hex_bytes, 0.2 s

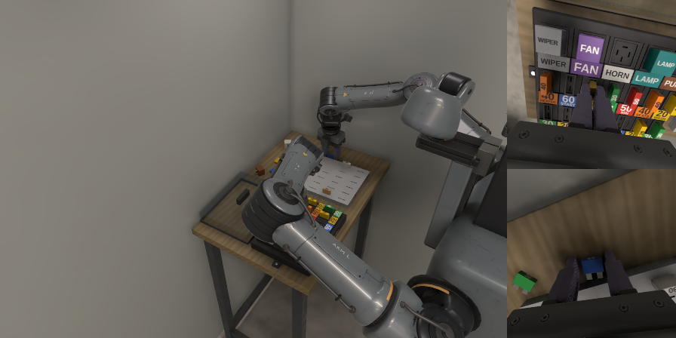R 243 934 1185, 8 99 10, 73 1 -69, 39. L 60 874 781, 0 100 0, 57 0 82, 8. Base. Camera 948, -4 64 77, 100 7 0

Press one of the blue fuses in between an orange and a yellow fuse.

800800800800800800BDD800800800800800800FFF800800800
